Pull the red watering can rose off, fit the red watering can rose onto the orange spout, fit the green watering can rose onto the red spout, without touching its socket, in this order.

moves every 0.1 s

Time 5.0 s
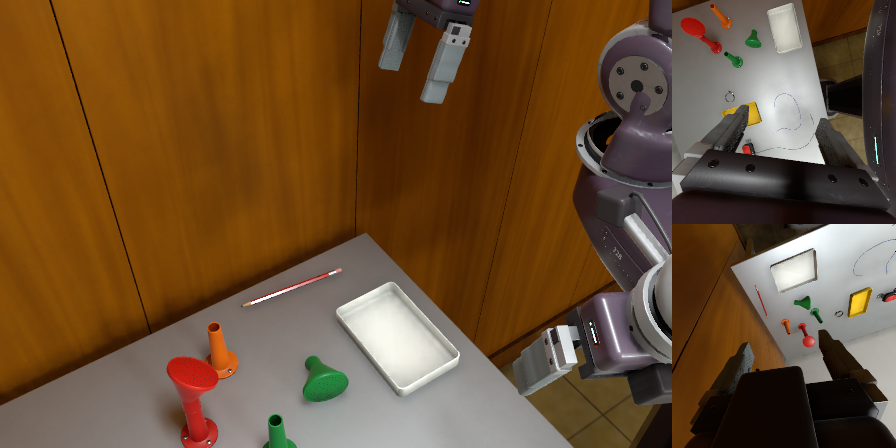C545 R520624438473593475544489411094e566520418 L549627334484593532598512516094e602520315

R501499499 L501500499
R498502497503497500500
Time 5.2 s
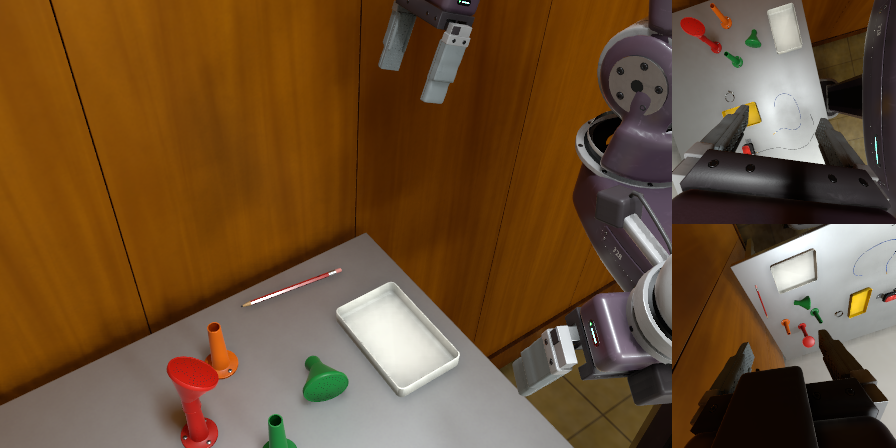C545 R520624438473593475545489411094e566520418 L549627334484593532598512516094e602520315

R494506493508491501500
R491511489513485502500 L500499499
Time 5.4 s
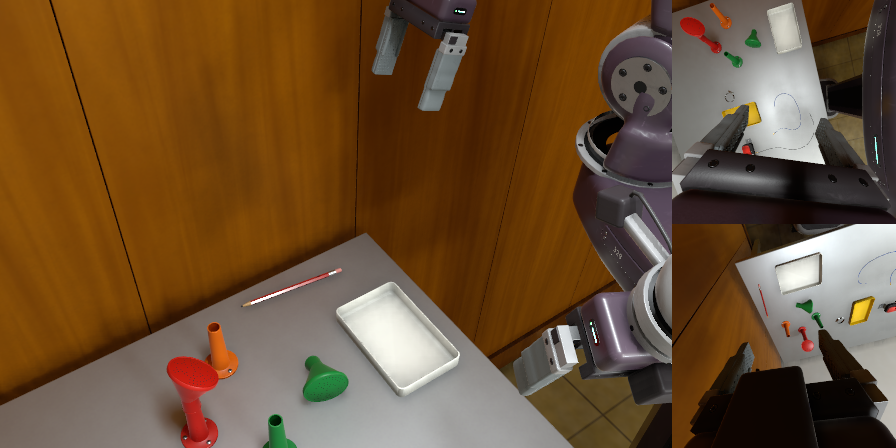C545 R518626437474594478550494414094e565520417 L549627334484594532598512516094e601520315

R488515486516481502497
R485516485518479502500
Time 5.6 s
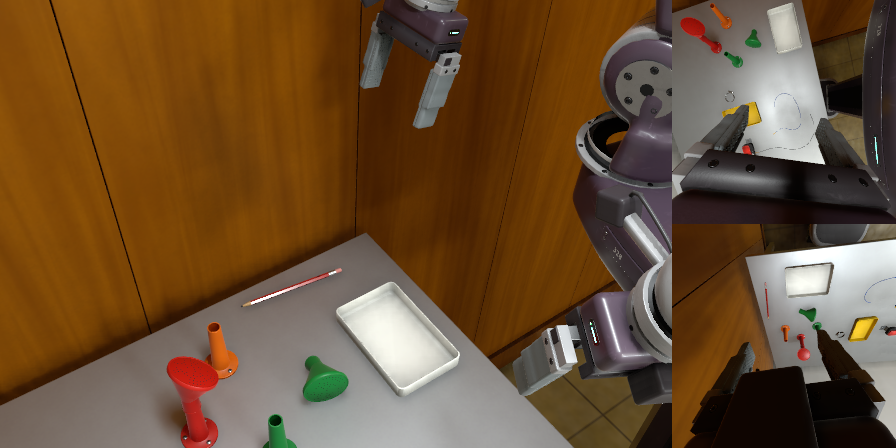C545 R514630433476596489565508424091e563520415 L549627334484594531598512516094e602520315

R484516484519478502500
R483515484518477504500
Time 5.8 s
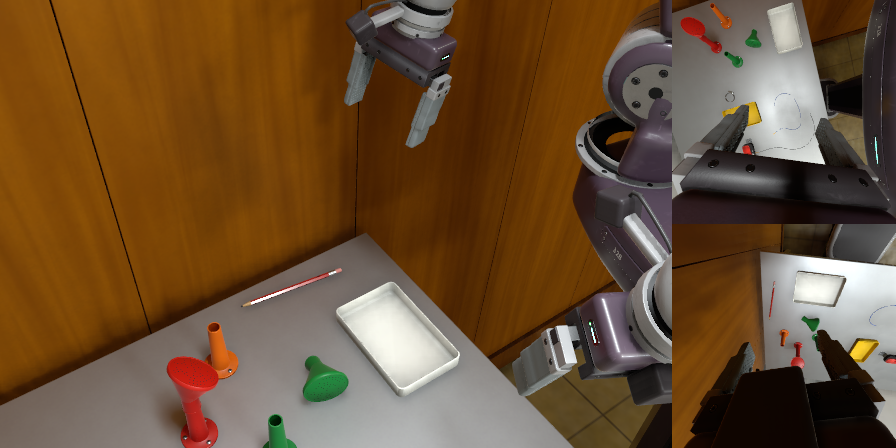C545 R510634430475597499577519439091e560521413 L549627334484594531598512516094e602520315

R483516483517476505500
R483516483515476505500
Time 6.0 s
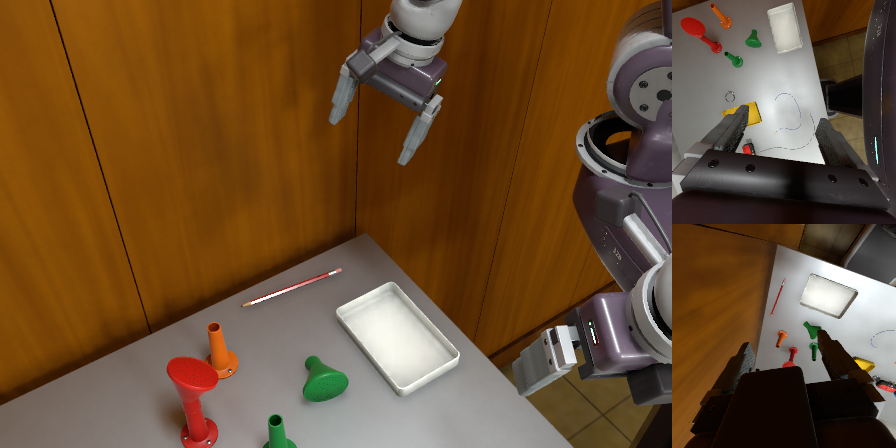C545 R508637427473596504584526452091e556522411 L549627334484594531598512516094e602520315

R482515482513476505500
R483512483510478505500
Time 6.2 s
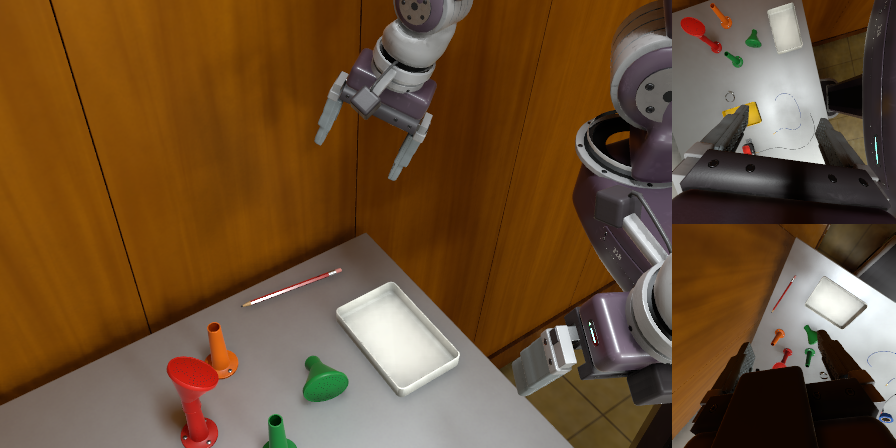C545 R502642422467594509591534476091e551525410 L549627334484594532598512516094e602520315

R487509486507482504500
R489508487506483504500
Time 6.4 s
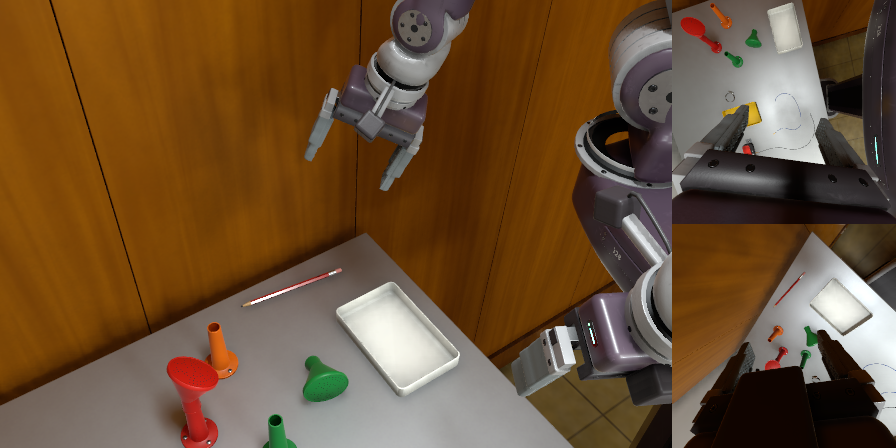C545 R500644420465593510592536486091e550528408 L549627334484594532598512516094e602520315

R487509485506482505500
R485512483507479506500
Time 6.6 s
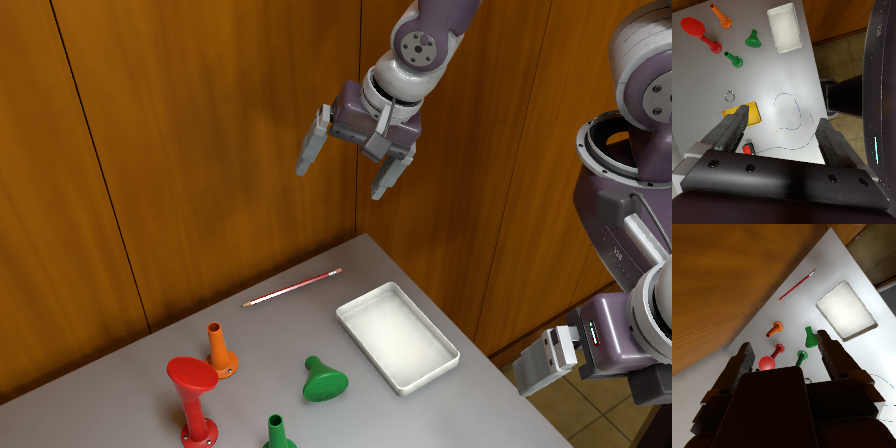C545 R496647417459591509591541505091e550531407 L549627334484594532598512516094e601520315

R482514481509476506500
R481515479510475506500
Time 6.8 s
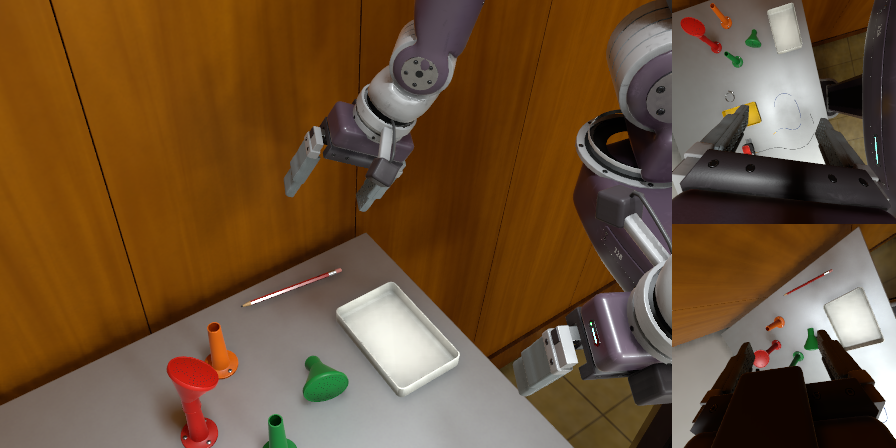C545 R492650412454588507586543525091e546535406 L549627334484593532598512516094e602520315

R481516479511474506500
R484514482510477506500
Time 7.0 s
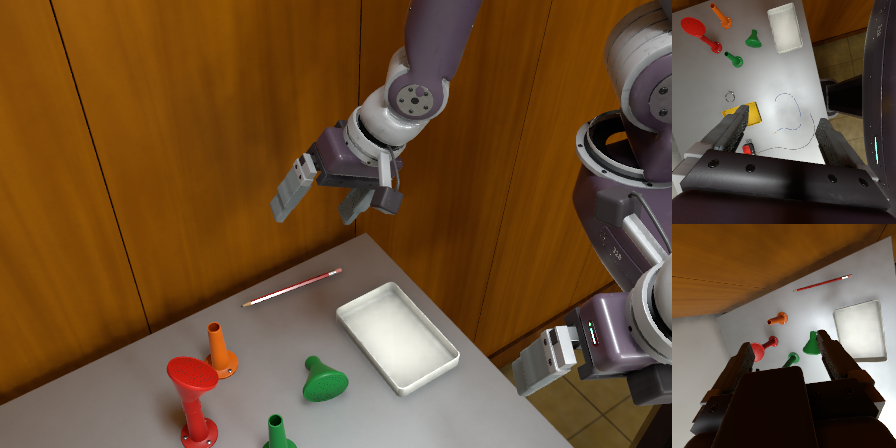C545 R489653409450586506580544540091e541539404 L549627334484594532598512516094e602520315

R488510486507483506500
R489509487507484505500
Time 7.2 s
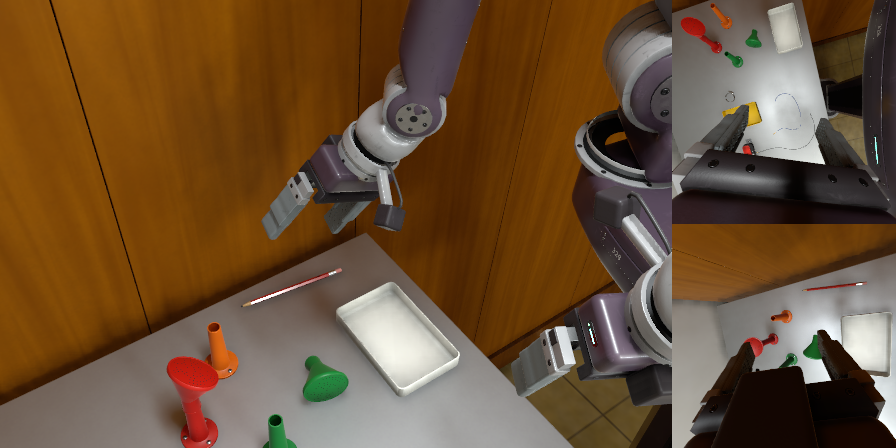C545 R485656405445583504570544556091e538542403 L548627334484593532598512516094e602520315

R489511486508482506500
R485513483508479507500
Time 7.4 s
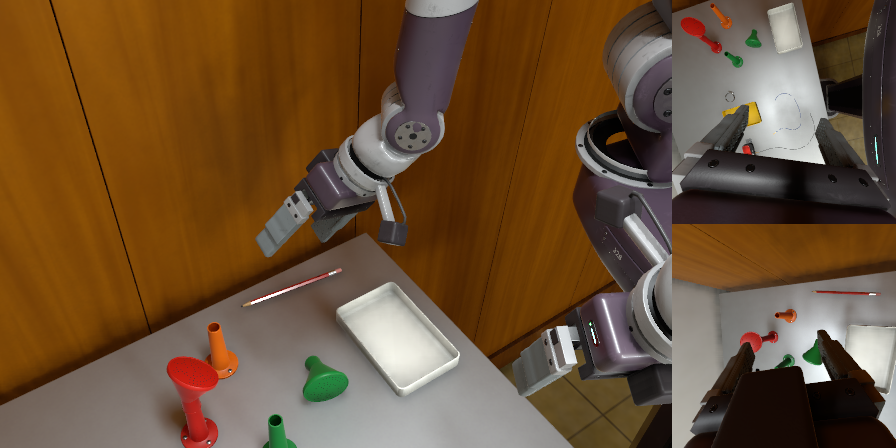C545 R482659402441581501559543568091e535545402 L549627334484593532598512516094e602520315

R483514481508476508500
R482515479507474510500
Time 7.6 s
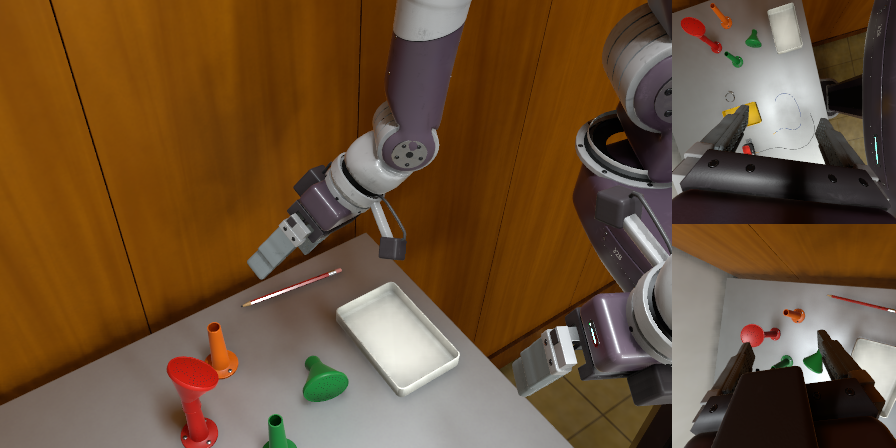C545 R479662399438578496547541578091e532550401 L549627334484593532598512516094e602520315

R483515478506474511500
R487513481504476510500
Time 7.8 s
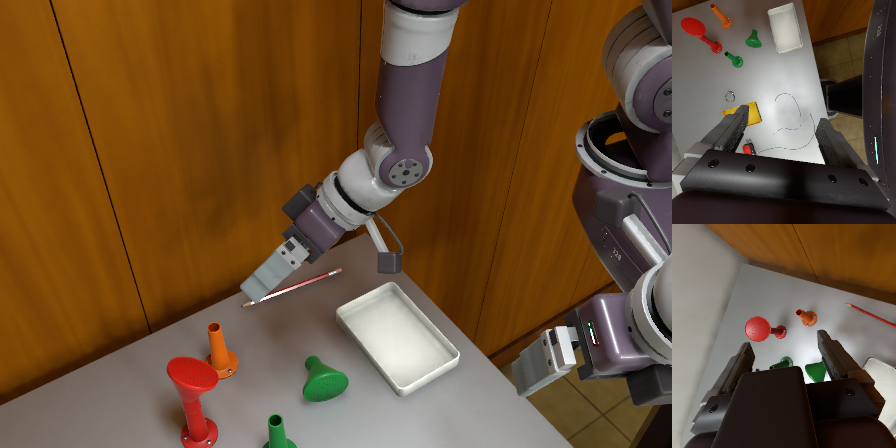C545 R474666393433572485523540589091e528556401 L548627333484593532598512516094e602520315

R490509485502481508500
R491509486501483507500
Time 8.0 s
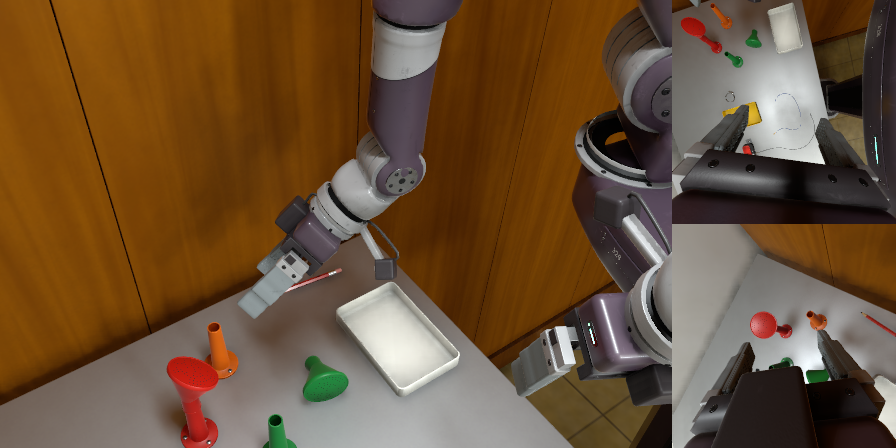C545 R471668389431569477508539592091e525560402 L548627334484593532598512516094e602520315

R490510485502481507500
R487512483502479509500
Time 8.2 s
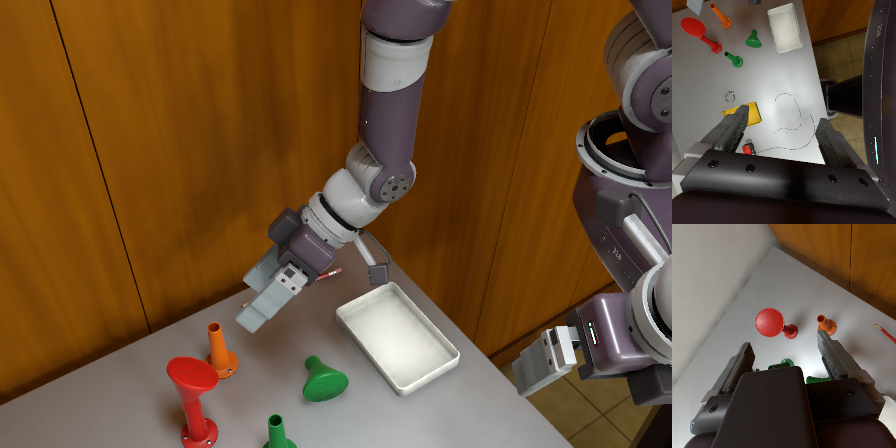C545 R469670387432567470497538592091e522564404 L549627334484593532598512516094e602520315

R483516479503476510500
R483517480504478509500
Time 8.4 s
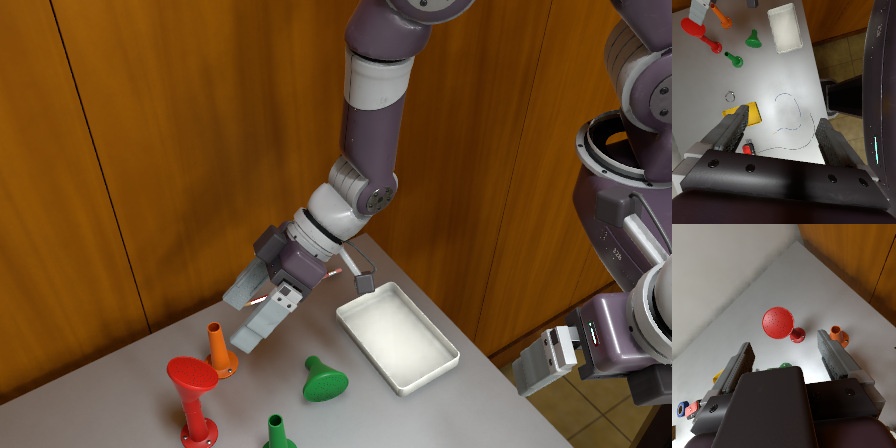C545 R464675381434562457473533590091e519571405 L549627334484593532598512516094e602520315

R485515485504485507500
R491509491503492504500
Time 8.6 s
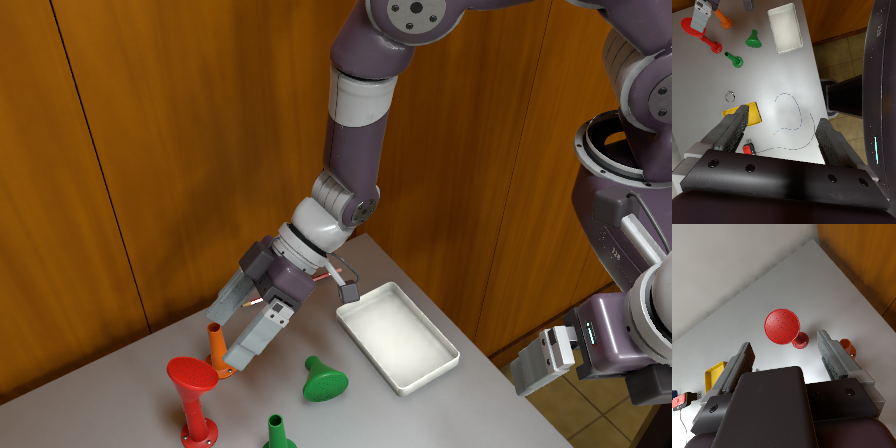C545 R462678378435560453464530588091e516576405 L548627334484593532598512516094e602520315

hold
hold
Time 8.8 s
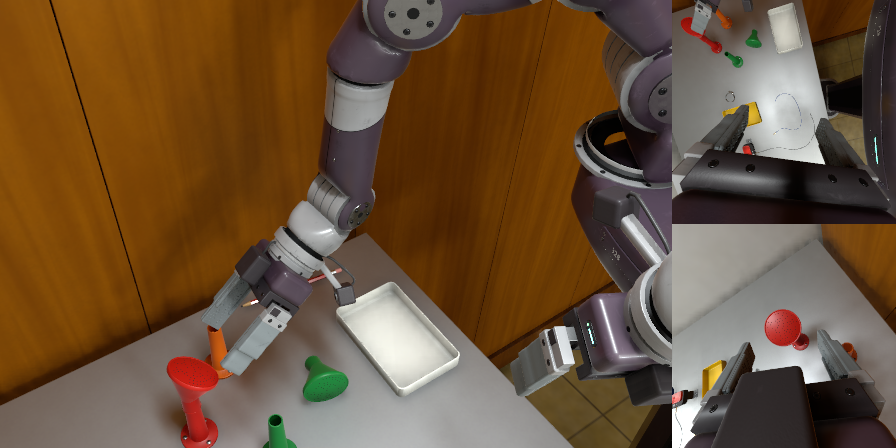C545 R461678378436560452461528588091e516577404 L548627334484593532598512516094e602520315

hold
hold
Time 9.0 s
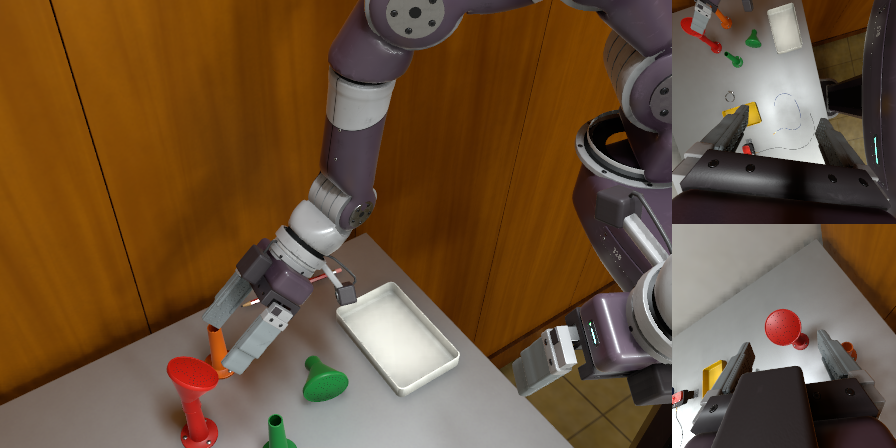C545 R461678378436560452462528588091e516577404 L549627334484593532598512516094e602520315

hold
hold
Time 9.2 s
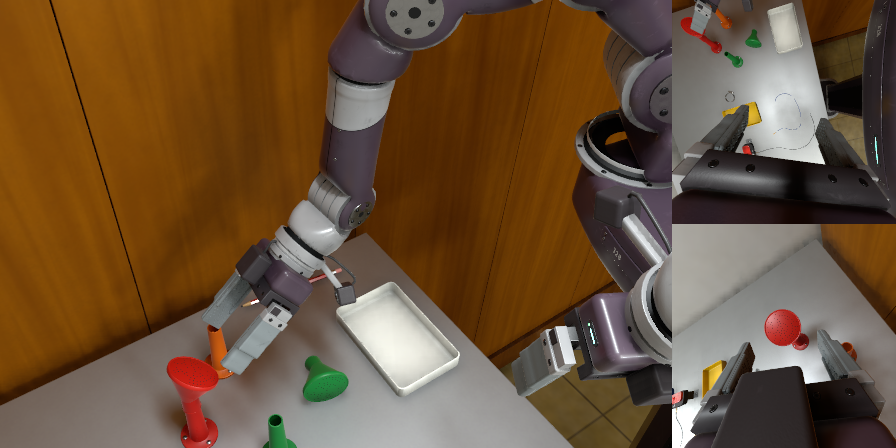C545 R461678378436560452462529588091e516577404 L548627334484594532598512516094e601520315

R501498500
hold
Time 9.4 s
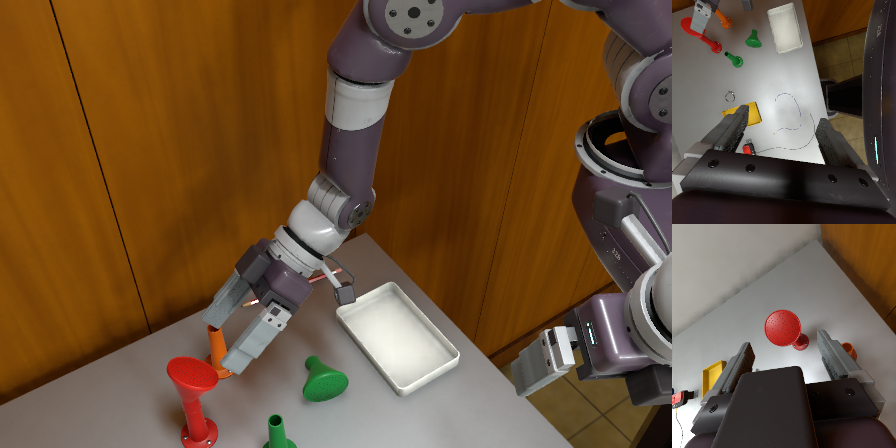C545 R461678378436560452462529588091e516577404 L548627334484594532598511516094e601520315

hold
hold
hold
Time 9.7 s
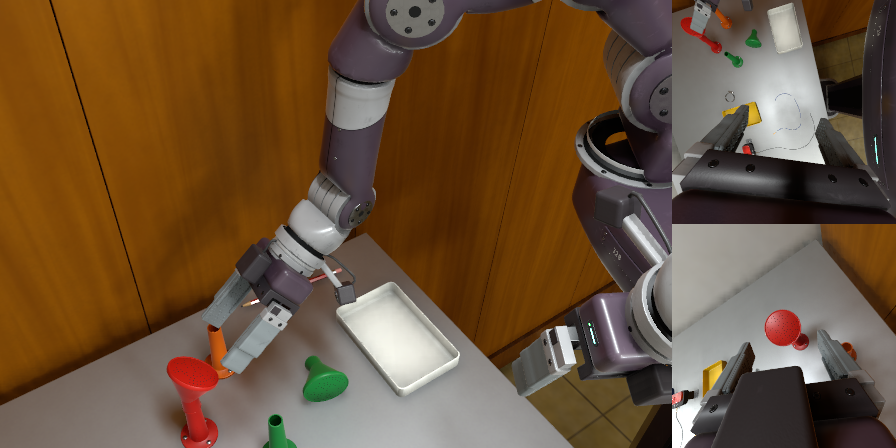C545 R461678378436560452462529588091e516577405 L549627334484593532598512516094e602520315

R496503496500500500497
R491507492500500500495
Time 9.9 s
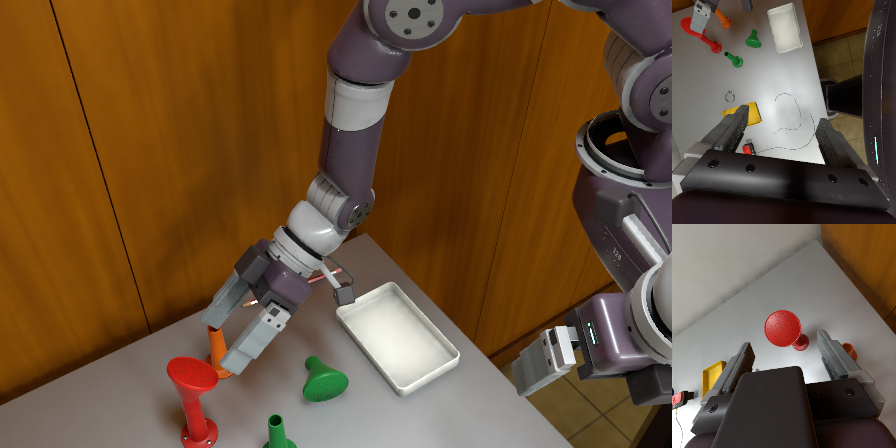C545 R460679377436560452462529588088e515578404 L549627334484593532598512516094e601520315

R489511490500501500500
R487512489
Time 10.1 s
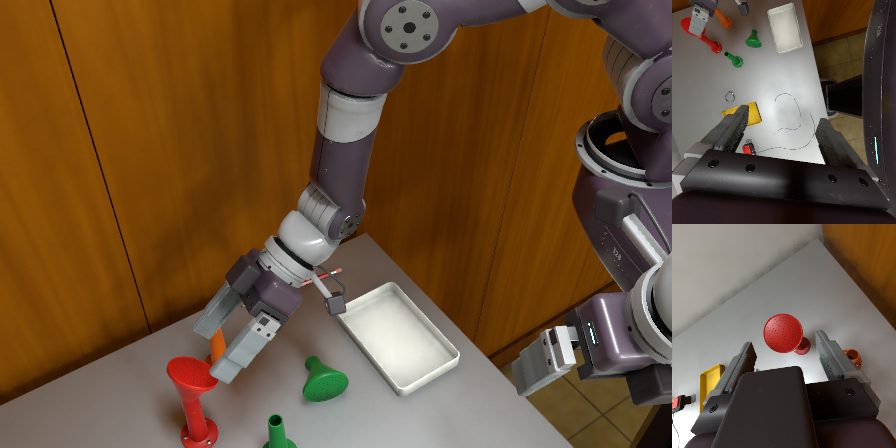C545 R457681375436560453462529588086e514581402 L548627334484594532598512516094e602520315

R486512488
R486511489500501500497
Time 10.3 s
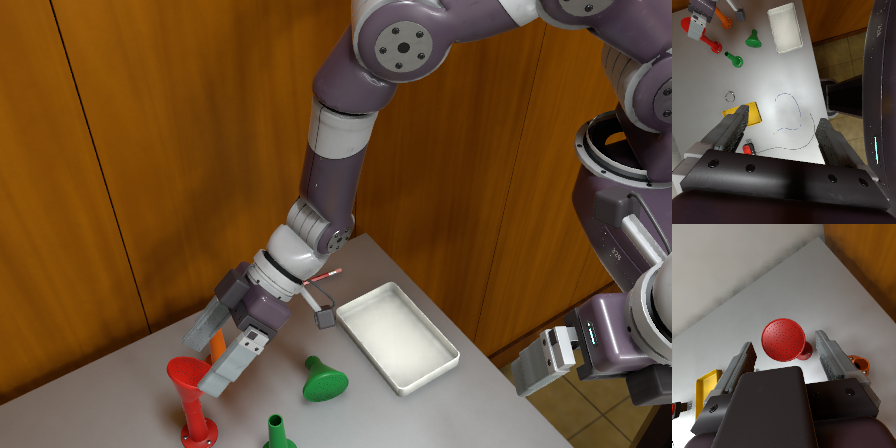C545 R453684372436560453462529588086e513584400 L548627333484594532598512516094e602520315

R488510491
R491508492
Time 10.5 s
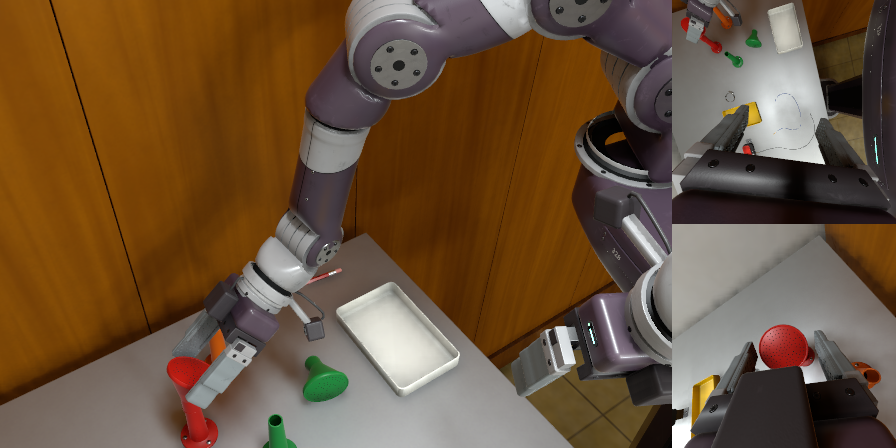C545 R450687370435560453463529588083e511588398 L548627334484593532598512516094e602520315

R496504495
hold
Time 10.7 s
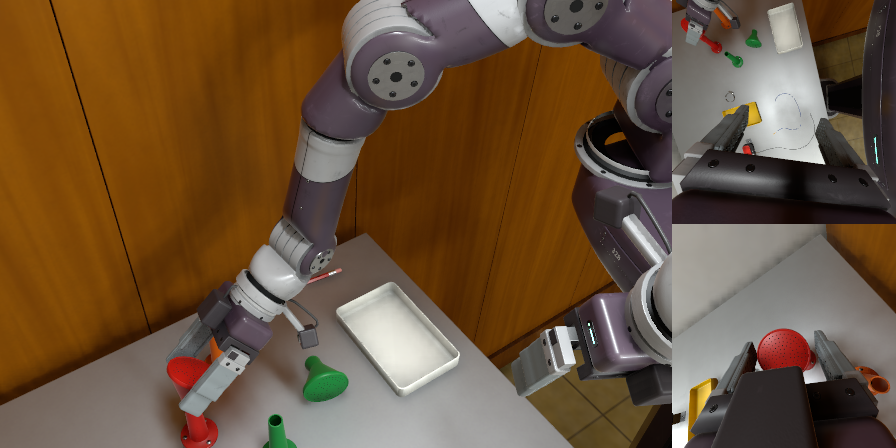C545 R449688369435560453463529588083e511589397 L548627334484593532598512516094e602520315

R501498500
R501498500500500500460
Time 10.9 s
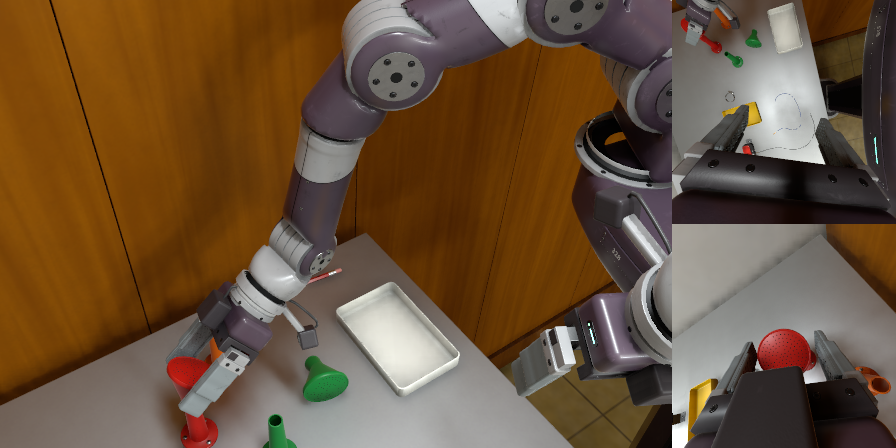C545 R449688369435560453463529588083e511589397 L549627334484593532598512516094e602520315

R501499500500500500460
R501499500500500500460
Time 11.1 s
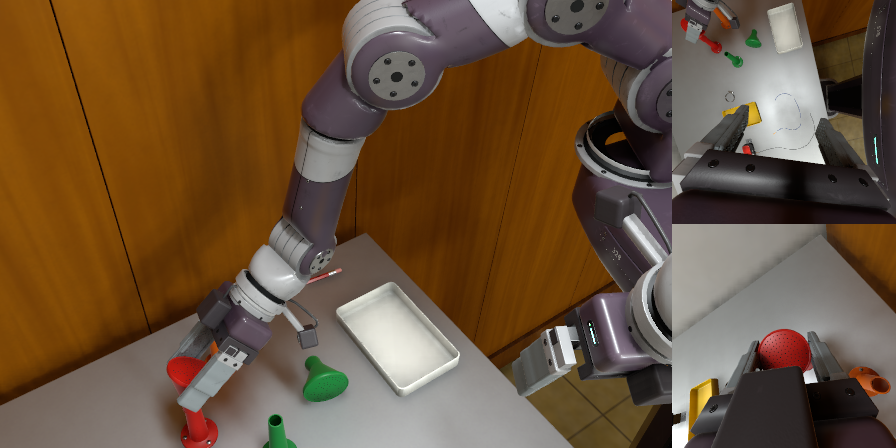C545 R449688369435560453463529588064e511589397 L549627334484593532598512516094e602520315

R501499500501500500490
R501499500501500500490
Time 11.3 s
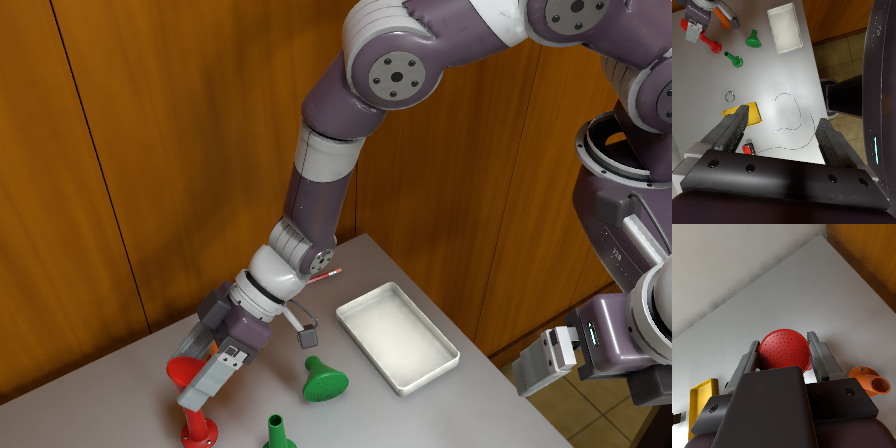C545 R449688369435560453463529588064e511589397 L549627333484593532598512516094e602520315

R501499500500500500490
hold
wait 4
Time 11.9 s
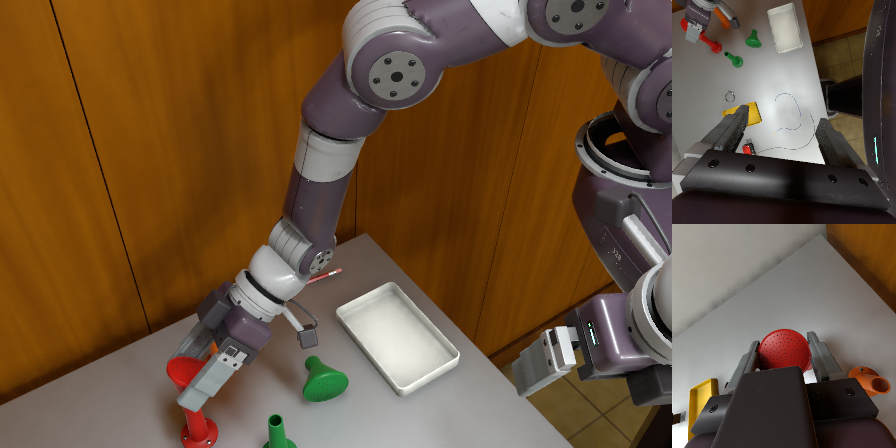C545 R449688369435561453463529588064e511589397 L549627333484593532598512516094e602520315

R501498501500505500500
R501497501500510500500
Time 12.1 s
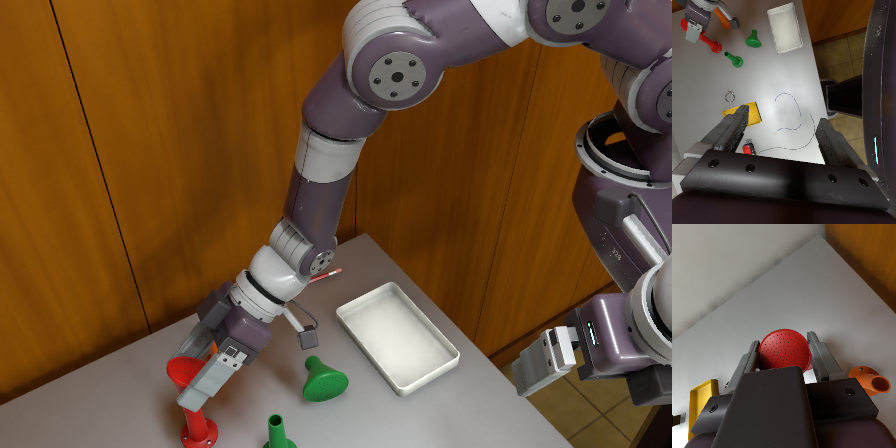C545 R449688369434560455466529589064e511589396 L548627334484593532598512516094e602520315

R500496501500512500500
R500494501500513500500
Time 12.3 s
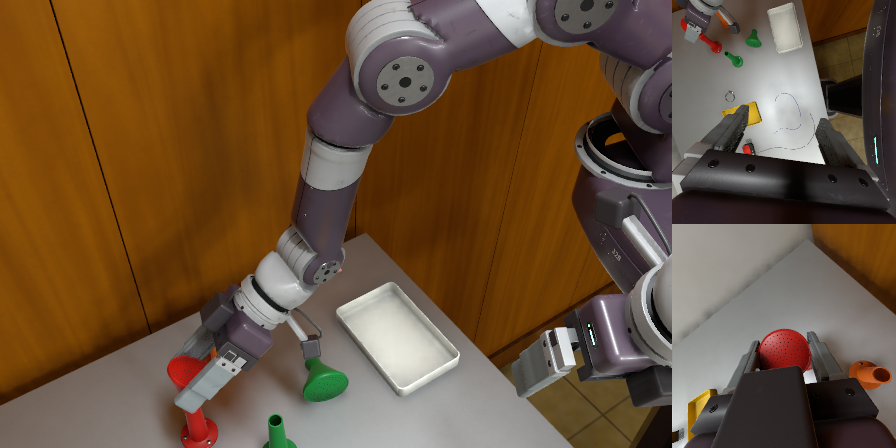C545 R449688369430561462475528592064e512588394 L548627333484593532598511516094e602520315

R501493501500515501500
R501491502499515501500
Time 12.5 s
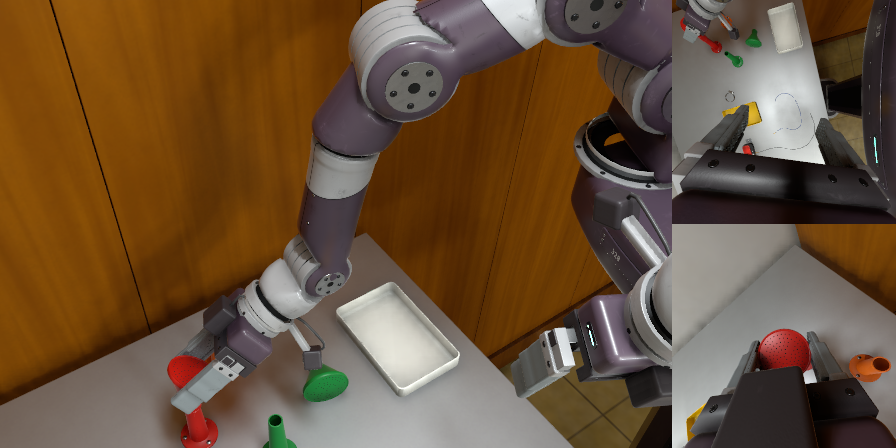C545 R449688369426561471485528595064e514587390 L548627333484594532598511516094e602520315

R501485502499513500500
R502480503499512501500
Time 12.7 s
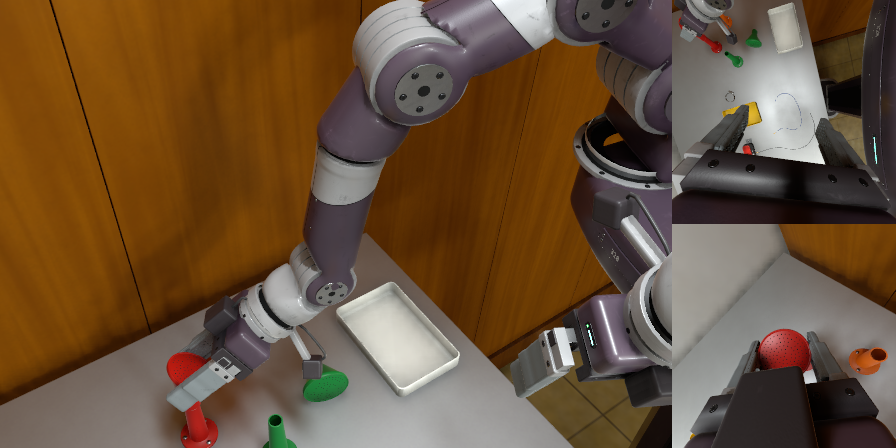C545 R448685369424561478496529596064e515585387 L548627333484593532598511516094e602520315

R503480510500510501500
R505482520501507500500
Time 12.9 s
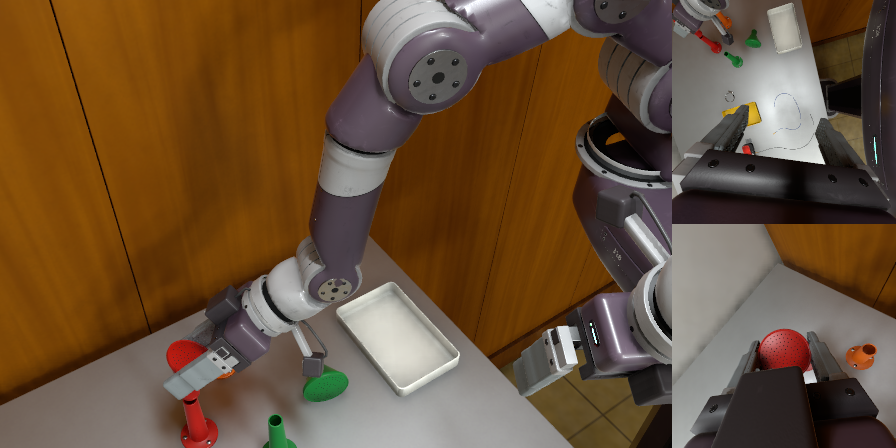C545 R449682371422560483501529596064e517581386 L549627334484593532598512516094e602520315

R506489532
R507497542
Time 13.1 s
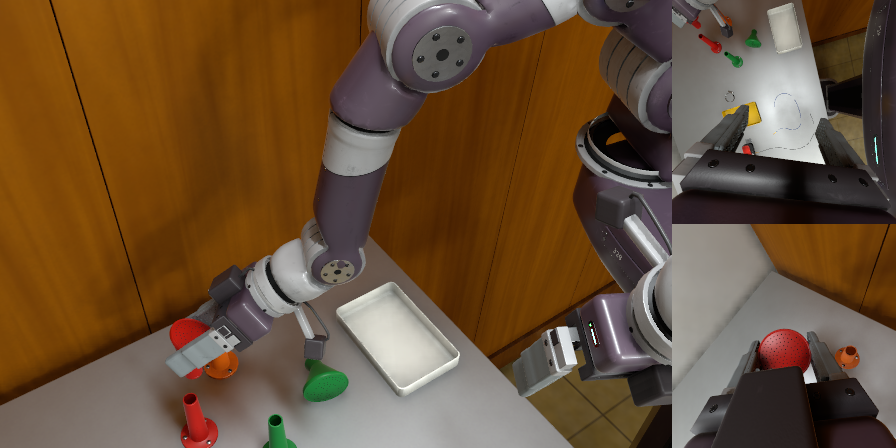C545 R450678376421560486505529596064e517578390 L549627333484593532598512516094e601520315

R507500546
R507501543
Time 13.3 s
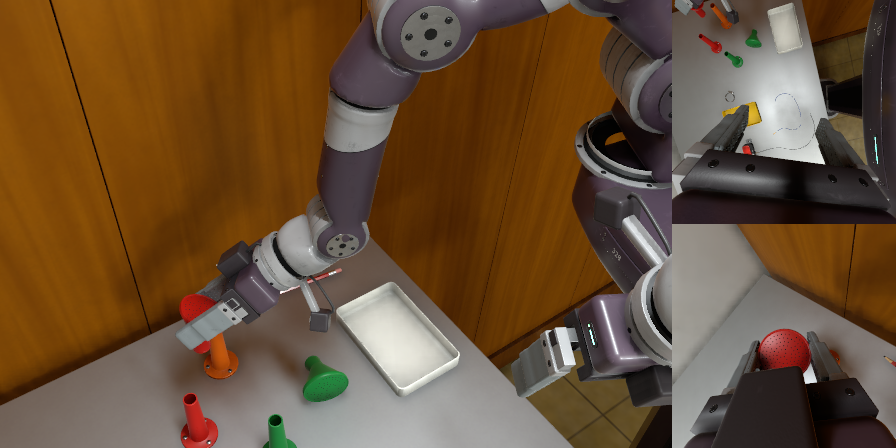C545 R451678388421560486505528596064e517577397 L548627333484593532598511516094e602520315

R506506532
R504510517500500500500
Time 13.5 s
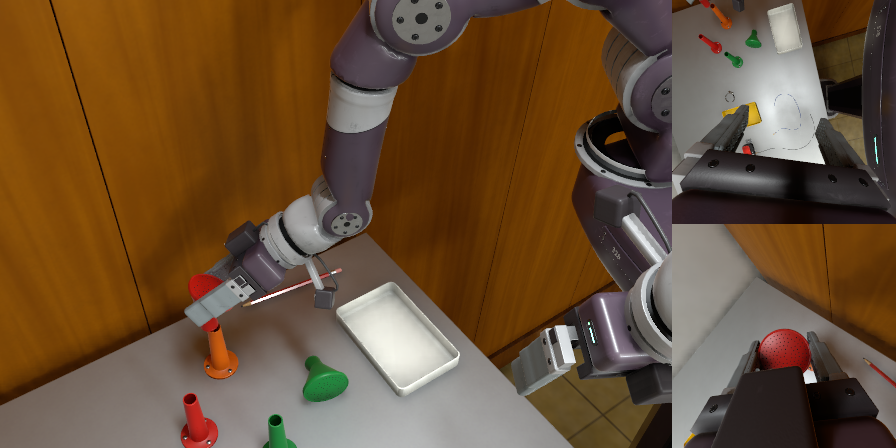C545 R452679396421560486505528596064e517578403 L549627334484593532598512516094e602520315

R503507507500500500500
hold
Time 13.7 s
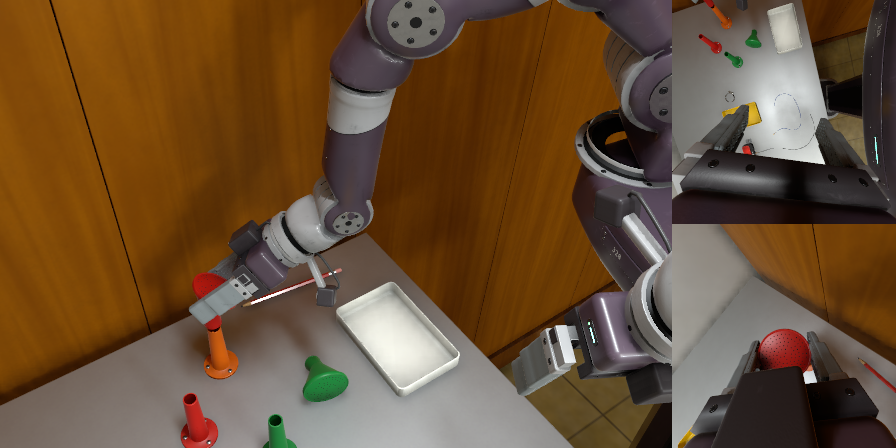C545 R453681398422560486505529596064e516580405 L549627334484593532598512516094e602520315

hold
hold
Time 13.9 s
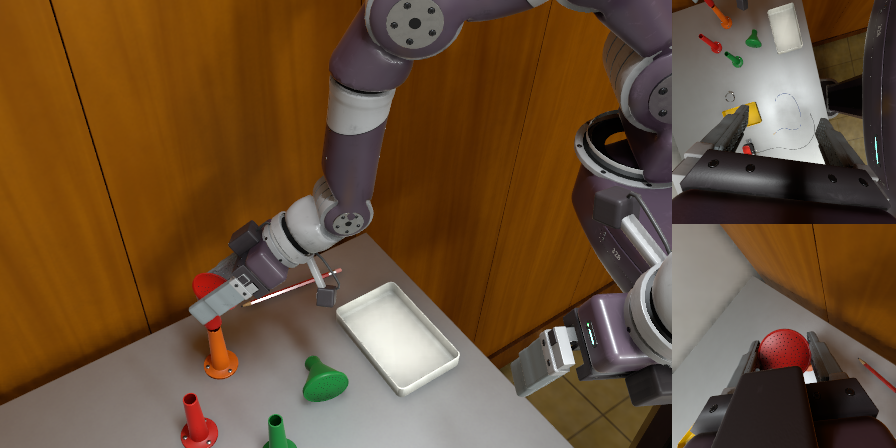C545 R453681398422560486505528596064e516580405 L548627333484593532598511516094e601520315

hold
hold
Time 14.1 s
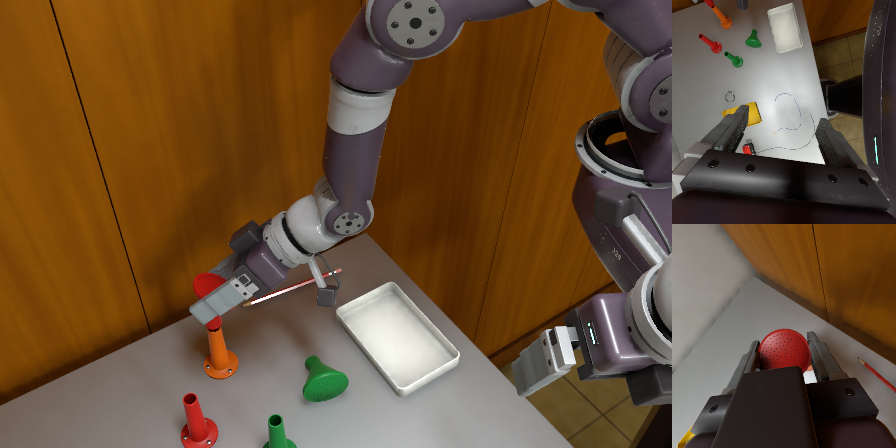C545 R453681398421560486505528596064e516580405 L549627334484593532598512516094e602520315

hold
R502499500
hold
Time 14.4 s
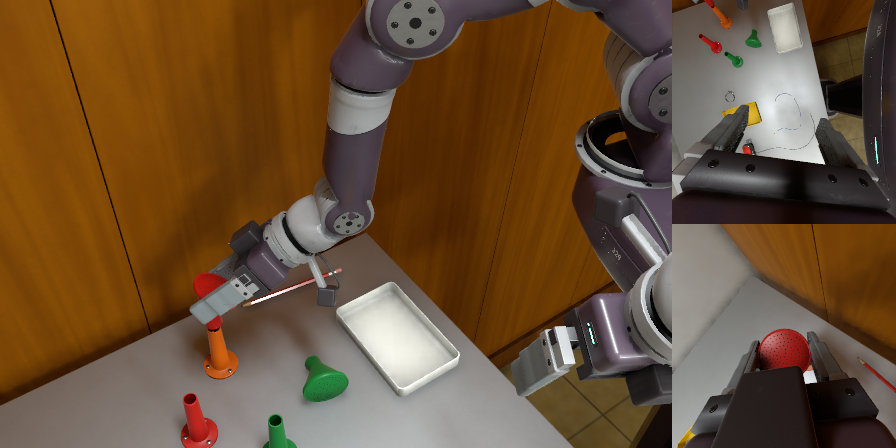C545 R453681398422560486505528596064e516580405 L548627334484594532598511516094e601520315

hold
hold
R501500500500500501500
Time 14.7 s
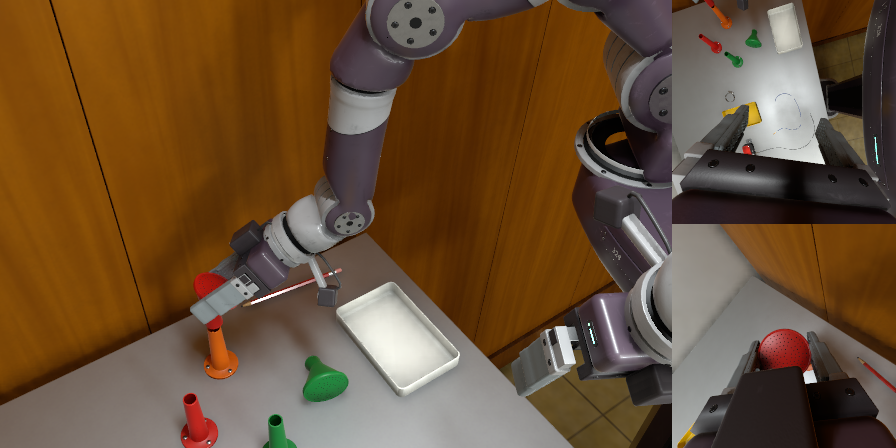C545 R453681398421560486505528596064e516580405 L548627334484593532598512516094e602520315

R501502499500500502500
R502503499500500502500
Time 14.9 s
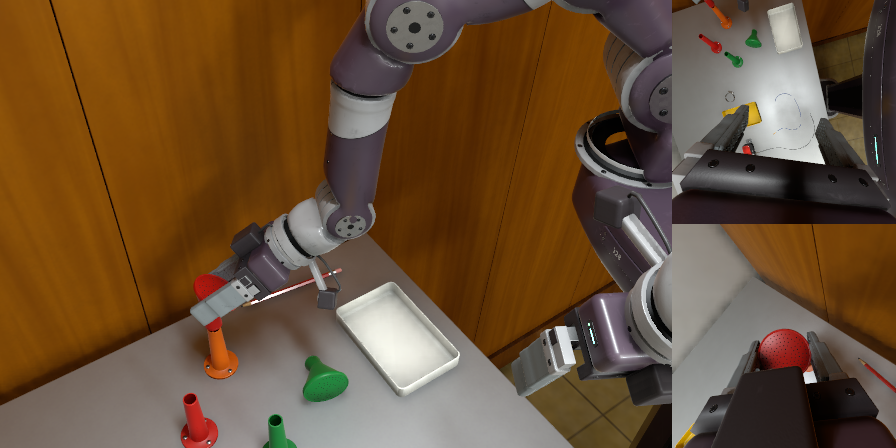C545 R453682398421559486504529596064e516581405 L548627334484594532598512516094e601520315

R502504500
R501504500
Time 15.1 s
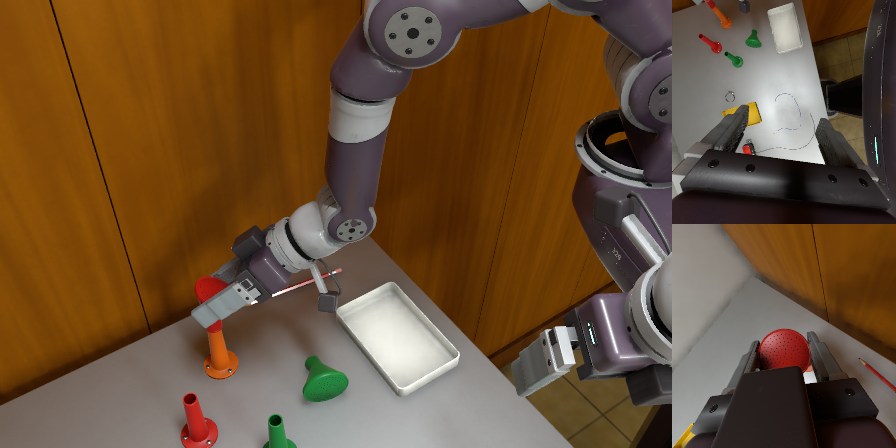C545 R453683398420559486504529596064e516582405 L548627334484593532598512516094e601520315

R501504500
R501503500
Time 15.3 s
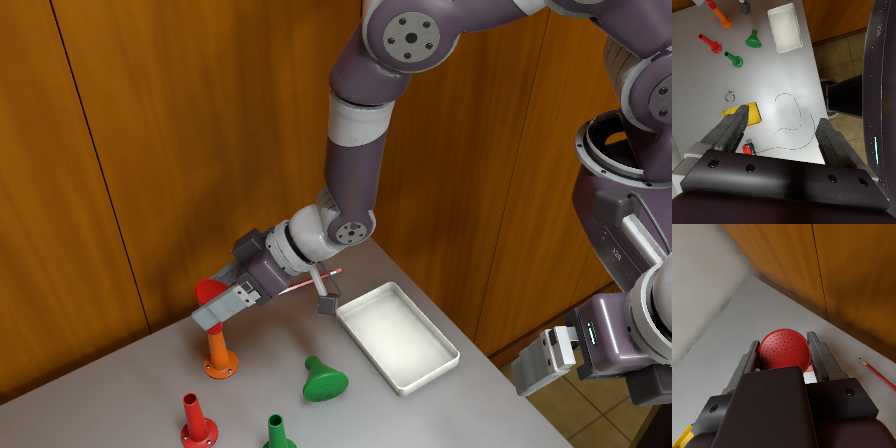C545 R453684398420559486504529596064e516584405 L548627334484593532598512516094e602520315

R502503500
R502504500
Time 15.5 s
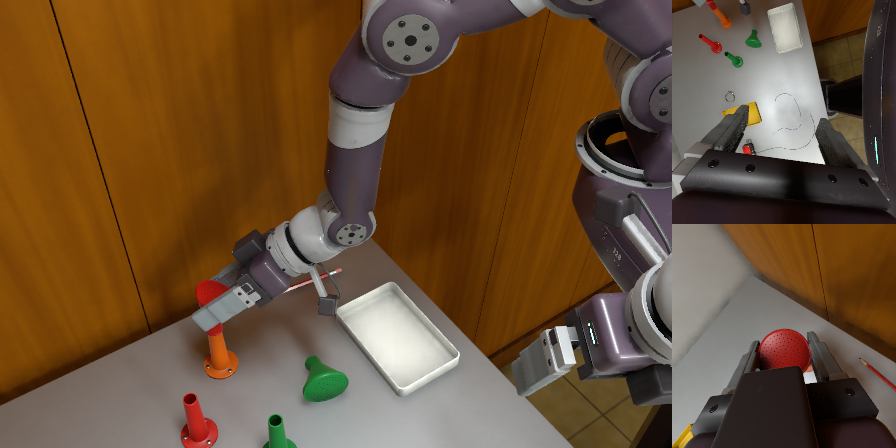C545 R453685398420558486504529596064e515584405 L549627334484593532598512516094e601520315

R502505500
R502506500
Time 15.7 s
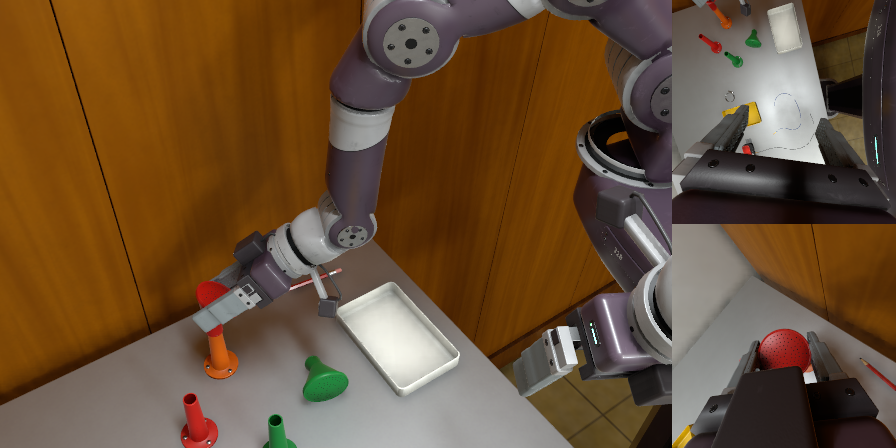C545 R453685398420558486504529596064e515585405 L549627333484593532598512516094e601520315

R502508499
R502507499
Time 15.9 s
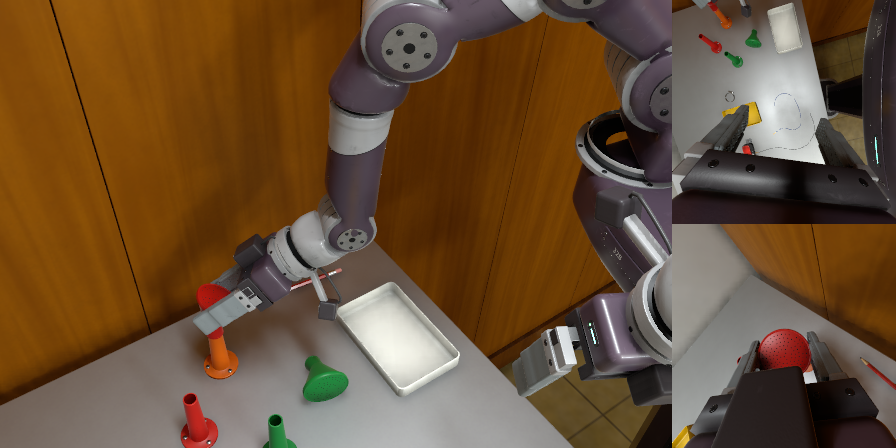C545 R453687398420558486504529596064e515586405 L549627334484593532598512516094e601520315

R502507499
R502509499
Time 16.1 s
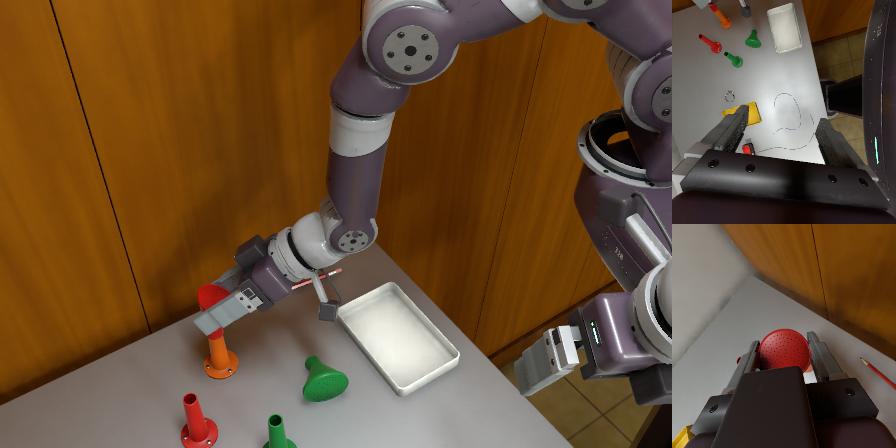C545 R453687398419557486504529596064e515587405 L549627334484593532598512516094e601520315

R502511499
R502512499
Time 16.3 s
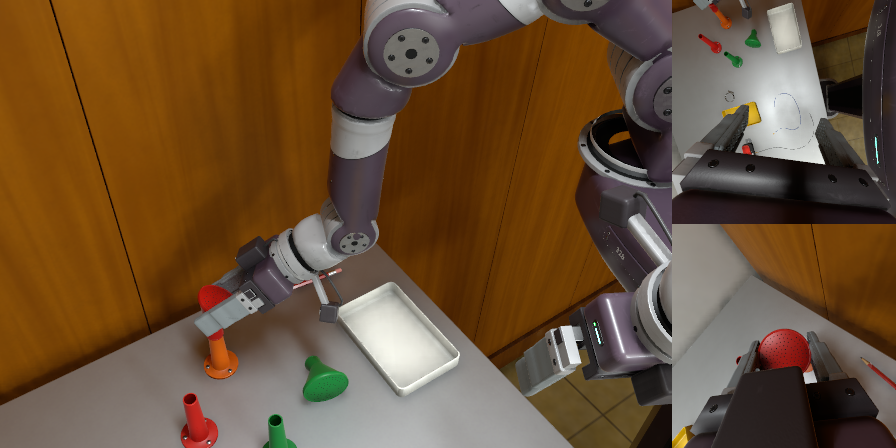C545 R453687398419557486504529596064e515588405 L549627334484593532598512516094e601520315

R502513499
R502515499
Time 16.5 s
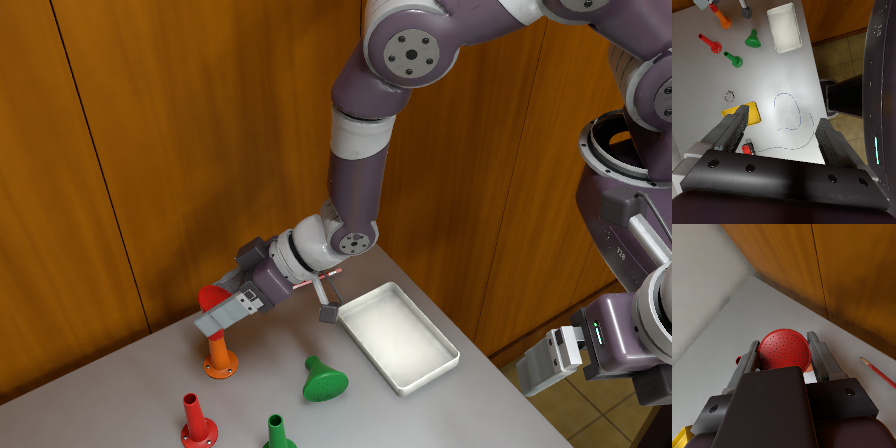C545 R453688398419557486504529596064e515588405 L550627333484593532598512516094e601520315

R499501500500500500500
R500500500500500498500
